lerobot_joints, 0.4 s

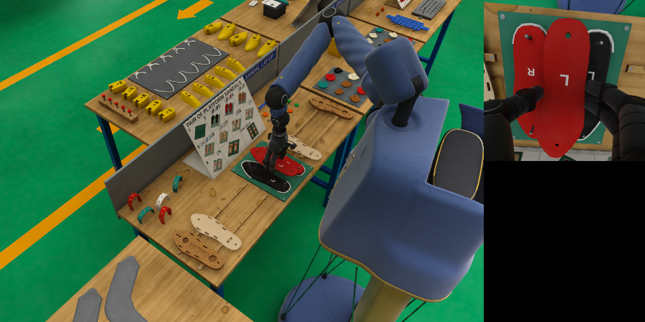R joints 92 52 -117 135 -71 -16 88, 487 -260 76, -1 0 -100, 15 99 0, 64, tips 0 -44 176, 15 42 178, -15 43 178. Torso joints 777. Base. Camera 52 930 1484, 30 -59 -74, -89 -46 0
{"j1.pos": 92.0, "j2.pos": 52.0, "j3.pos": -116.5, "j4.pos": 134.6, "j5.pos": -71.0, "j6.pos": -15.8, "j7.pos": 88.4, "grip.pos": 42, "thumb_x.pos": 0.0, "thumb_y.pos": -44.0, "thumb_z.pos": 176.3, "index_x.pos": 15.2, "index_y.pos": 41.5, "index_z.pos": 177.9, "middle_x.pos": -15.2, "middle_y.pos": 43.5, "middle_z.pos": 177.8, "t1.pos": 776.7, "forward.pos": 0.0, "left.pos": 0.0, "turn_left.pos": 0.0}

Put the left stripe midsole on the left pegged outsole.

{"j1.pos": 90.4, "j2.pos": 45.0, "j3.pos": -115.2, "j4.pos": 133.3, "j5.pos": -70.9, "j6.pos": -16.3, "j7.pos": 93.6, "grip.pos": 32, "thumb_x.pos": 0.0, "thumb_y.pos": -37.3, "thumb_z.pos": 175.3, "index_x.pos": 15.2, "index_y.pos": 37.5, "index_z.pos": 176.9, "middle_x.pos": -15.2, "middle_y.pos": 36.6, "middle_z.pos": 176.9, "t1.pos": 775.6, "forward.pos": 0.0, "left.pos": 0.0, "turn_left.pos": 0.0}
